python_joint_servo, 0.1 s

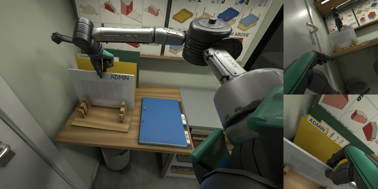R joints 107 41 -100 91 -118 90 -86, 591 -224 1052, 0 1 -100, 71 -70 0, 1, tips 15 38 124, 24 53 125, 7 54 125, -10 40 61, -21 40 54. L joints -48 14 15 105 133 -62 -110, 218 199 780, 44 -68 -59, -62 25 -75, 96, tips 15 12 123, 21 -106 124, 4 -106 125, -13 -107 122, -28 -104 102. Torso joints 289. Base. Head -38 36. Camera 104 -54 1353, 59 -49 -64, -61 -79 5
right.servo_j([1.861, 0.715, -1.744, 1.586, -2.053, 1.574, -1.498])
right.gripper.move(0.001)
right.move_thumb(0.015, 0.038, 0.124)
right.move_index(0.024, 0.053, 0.125)
right.move_middle(0.007, 0.054, 0.125)
right.move_ring(-0.010, 0.040, 0.061)
right.move_little(-0.021, 0.040, 0.054)
left.servo_j([-0.834, 0.242, 0.265, 1.832, 2.330, -1.078, -1.916])
left.gripper.move(0.096)
left.move_thumb(0.015, 0.012, 0.123)
left.move_index(0.021, -0.106, 0.124)
left.move_middle(0.004, -0.106, 0.125)
left.move_ring(-0.013, -0.107, 0.122)
left.move_little(-0.028, -0.104, 0.102)
torso.move(0.289)
base.move(0.000, 0.000, 0.000)
head.move(-0.660, 0.636)

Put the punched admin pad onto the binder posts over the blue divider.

right.servo_j([1.892, 0.713, -1.724, 1.580, -2.031, 1.605, -1.523])
right.gripper.move(0.000)
right.move_thumb(0.017, 0.059, 0.116)
right.move_index(0.021, 0.042, 0.121)
right.move_middle(0.005, 0.045, 0.120)
right.move_ring(-0.010, 0.041, 0.058)
right.move_little(-0.021, 0.040, 0.053)
left.servo_j([-0.835, 0.241, 0.266, 1.831, 2.330, -1.079, -1.917])
head.move(-0.659, 0.636)
